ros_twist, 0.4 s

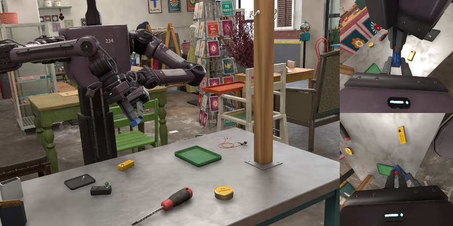R 519 -49 1034, 26 36 -90, -93 -15 -33, 10. L 491 -19 1019, 78 -32 -53, -58 -68 -45, 24. Camera 1601 -486 1337, -85 47 -25, 49 87 -7

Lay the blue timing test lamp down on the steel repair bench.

right_twist: {linear: {x: 0.001, y: 0.000, z: 0.000}, angular: {x: 0.54, y: 0.75, z: -1.87}}
right_gripper: {position: 0.009}
left_twist: {linear: {x: 0.000, y: 0.000, z: 0.000}, angular: {x: 0.00, y: 0.00, z: 0.00}}
left_gripper: {position: 0.000}
